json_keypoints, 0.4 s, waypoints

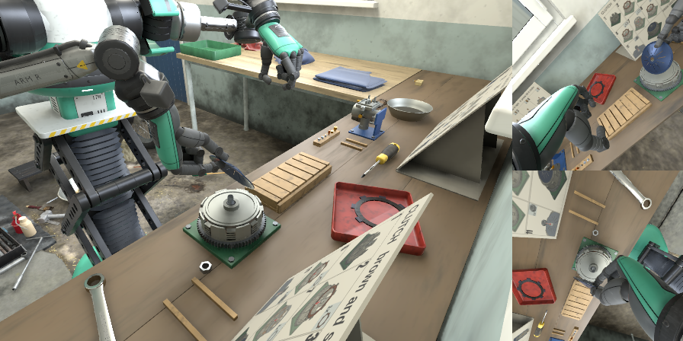R 516 57 174, 24 84 -49, -12 -47 -87, 0, tips 16 41 124, 16 54 125, 7 45 63, -10 43 56, -22 42 51. L 445 302 227, 1 -1 -100, -99 17 -1, 26, tips 16 -18 106, 16 -75 107, 6 -43 74, -10 -41 66, -22 -39 59. Base. Camera 858 -232 436, -56 63 -54, 75 67 0
{"right": {"points": [486.6, -43.9, 232.5, 517.0, 61.5, 182.9, 514.5, 52.1, 165.4], "thumb": [15.8, 41.4, 123.9], "index": [16.4, 53.9, 124.7], "middle": [6.7, 45.1, 62.6], "ring": [-9.7, 42.9, 55.9], "little": [-21.9, 42.1, 51.1]}, "left": {"points": [444.4, 302.8, 346.7, 422.4, 306.0, 226.5, 467.8, 298.1, 226.8], "thumb": [16.5, -18.0, 106.4], "index": [16.4, -74.9, 107.5], "middle": [6.5, -43.3, 73.7], "ring": [-9.8, -40.8, 66.2], "little": [-21.5, -39.5, 59.1]}, "base": [0.0, 0.0, 0.000]}

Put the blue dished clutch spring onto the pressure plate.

{"right": {"points": [487.5, -32.9, 218.9, 518.1, 72.7, 169.8, 515.6, 63.3, 152.3], "thumb": [15.8, 49.4, 120.9], "index": [17.7, 46.1, 121.8], "middle": [6.6, 45.2, 63.2], "ring": [-9.8, 43.1, 55.8], "little": [-21.4, 41.3, 51.1]}, "left": {"points": [444.4, 302.9, 346.1, 422.3, 306.4, 225.9, 467.8, 298.5, 226.2], "index": [16.2, -74.3, 107.3], "middle": [6.5, -43.9, 73.0], "ring": [-9.8, -40.8, 66.3], "little": [-21.3, -39.5, 58.5]}, "base": [0.0, 0.2, 0.000]}
